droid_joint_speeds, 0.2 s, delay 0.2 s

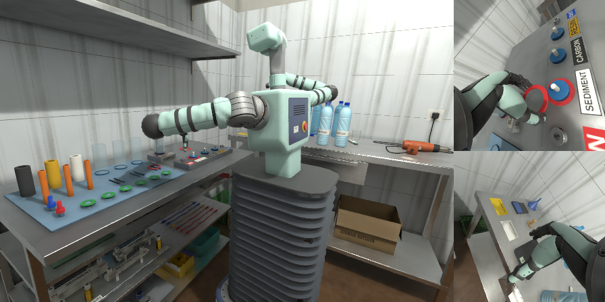R joints 110 139 -80 135 -140 119 -146, 270 -506 314, 0 -1 -100, 50 -87 1, 81, tips 13 -10 103, 18 89 104, 3 90 105. L joints 70 48 -62 103 80 -67 43, 519 58 90, 0 0 -100, -70 71 0, 59, tips 13 -4 104, 20 -76 106, 5 -76 105. Torso joints 252. Base. Camera -337 857 393, 56 -78 -26, -81 -59 3

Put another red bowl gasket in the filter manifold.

[0.00, 0.00, 0.00, 0.00, 0.00, 0.00, 0.00, 0.00, 0.000, 0.000, 0.000, 0.000, 0.000, 0.000, 0.000, 0.000, 0.000, 0.23, -0.64, -0.13, -0.35, -0.18, -0.18, 0.40, 0.45, 0.000, 0.000, 0.000, 0.000, 0.000, 0.000, 0.000, 0.000, 0.000, 0.000, 0.000, 0.000, 0.00]
